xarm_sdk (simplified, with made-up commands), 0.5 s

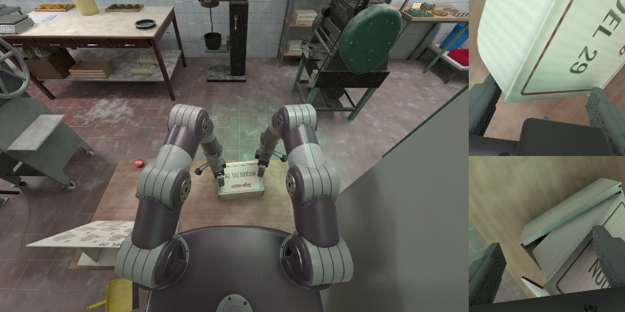R 500 -146 142, 0 0 -100, -96 28 0, 94. L 451 86 127, 0 0 -100, -92 -40 0, 94. Base. Head 0 54. Camera 17 0 916, 58 0 -81, 0 -100 0
right.set_servo_cartesian([500.0, -146.5, 141.6, 179.9, 0.1, -106.0])
right.set_gripper_position(850)
left.set_servo_cartesian([450.7, 86.0, 127.4, 180.0, -0.3, -66.2])
left.set_gripper_position(850)
base.move(0.0, 0.0, 0.0)
head.move(0.0, 54.4)

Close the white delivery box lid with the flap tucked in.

right.set_servo_cartesian([506.4, -145.9, 130.1, 180.0, 0.1, -106.1])
left.set_servo_cartesian([491.8, 62.6, 151.5, 179.9, -0.3, -76.1])
base.move(-0.2, 0.0, 0.0)
head.move(-0.1, 54.3)
